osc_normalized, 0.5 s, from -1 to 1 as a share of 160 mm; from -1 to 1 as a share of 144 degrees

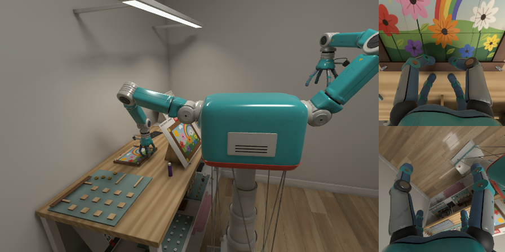R 279 -395 464, 0 0 -100, 0 100 0, 126, tips 0 -73 123, 72 0 123, 0 72 123, -72 0 123. L 220 603 28, 0 0 -100, 81 58 0, 39, tips 0 26 124, 26 0 123, 0 -26 123, -26 0 123. Base. Camera -889 111 654, 92 17 -35, 17 -99 -4

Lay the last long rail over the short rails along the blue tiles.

[0.000, 0.000, 0.000, 0.000, 0.000, 0.000, -1.00, 0.000, 0.000, 0.000, 0.000, 0.000, 0.000, 0.000, 0.000, 0.000, 0.000, 0.000, 0.000, -0.042, 0.043, 0.469, 0.000, 0.000, 0.000, 0.38, 0.000, 0.009, 0.001, 0.007, 0.000, -0.002, 0.000, 0.000, 0.000, 0.000, 0.000, 0.000, 0.000, 0.000, 0.000]
